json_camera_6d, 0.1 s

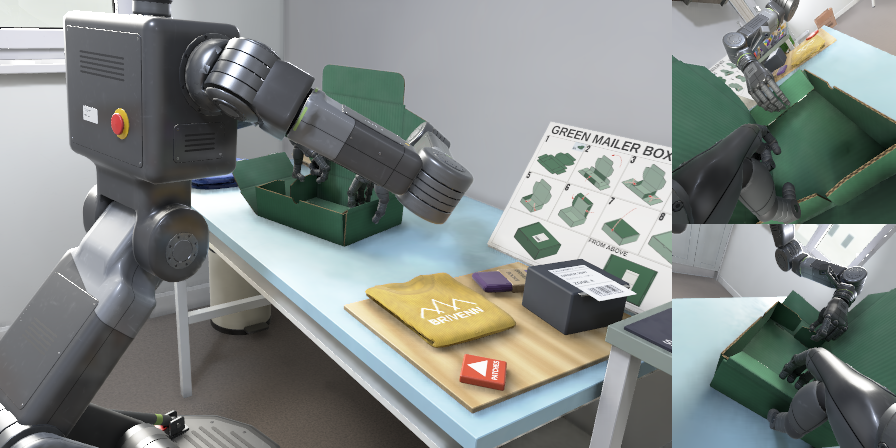R 67 -26 1369, -17 90 41, -74 -39 55, 47, tips 15 17 124, 21 77 125, 4 80 125, -12 76 122, -28 78 109. L -61 -100 1520, 6 96 28, -76 -13 63, 27, tips 16 -17 107, 16 -76 107, 6 -44 74, -10 -41 66, -21 -39 60. Base. Camera 1253, 4 -94 -34
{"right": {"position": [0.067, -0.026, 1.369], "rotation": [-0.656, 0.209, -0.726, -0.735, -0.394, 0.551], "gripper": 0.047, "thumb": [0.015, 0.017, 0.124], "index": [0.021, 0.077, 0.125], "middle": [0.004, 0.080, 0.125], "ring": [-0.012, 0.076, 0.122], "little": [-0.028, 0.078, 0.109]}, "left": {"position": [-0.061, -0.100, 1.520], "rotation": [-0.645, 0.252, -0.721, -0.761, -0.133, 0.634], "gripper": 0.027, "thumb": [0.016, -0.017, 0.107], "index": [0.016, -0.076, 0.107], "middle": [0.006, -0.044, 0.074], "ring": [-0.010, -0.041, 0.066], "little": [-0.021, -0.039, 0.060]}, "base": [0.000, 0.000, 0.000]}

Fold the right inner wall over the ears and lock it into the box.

{"right": {"position": [0.068, -0.018, 1.370], "rotation": [-0.649, 0.188, -0.737, -0.745, -0.353, 0.566], "gripper": 0.027, "thumb": [0.015, 0.022, 0.124], "index": [0.021, 0.072, 0.125], "middle": [0.004, 0.078, 0.125], "ring": [-0.012, 0.073, 0.122], "little": [-0.028, 0.075, 0.109]}, "left": {"position": [-0.061, -0.091, 1.525], "rotation": [-0.649, 0.245, -0.720, -0.757, -0.117, 0.642], "gripper": 0.028, "thumb": [0.014, -0.017, 0.107], "index": [0.016, -0.076, 0.108], "middle": [0.006, -0.044, 0.074], "ring": [-0.010, -0.041, 0.067], "little": [-0.021, -0.039, 0.060]}, "base": [0.000, 0.000, 0.000]}
